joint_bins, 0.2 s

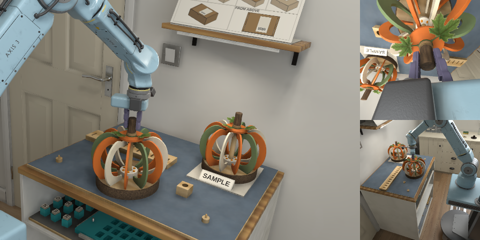R joints 9 33 -5 97 -13 59 127, 575 -114 215, 0 0 -100, -37 93 0, 25. Torso joints 592. Base. Camera -264 -664 610, 85 41 -34, 47 -87 12

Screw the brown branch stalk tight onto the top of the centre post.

128 128 128 128 128 128 128 124 128 128 128 128
